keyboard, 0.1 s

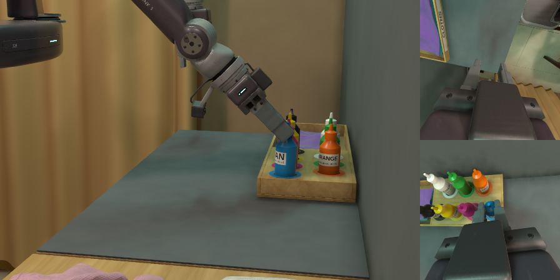R 133 220 1100, 70 71 -2, -4 1 -100, 21. L -39 137 1530, 8 100 -2, -98 8 17, 40. Base. Camera 337, 0 21 98, 100 -1 0

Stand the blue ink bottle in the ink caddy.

R> f2 x6
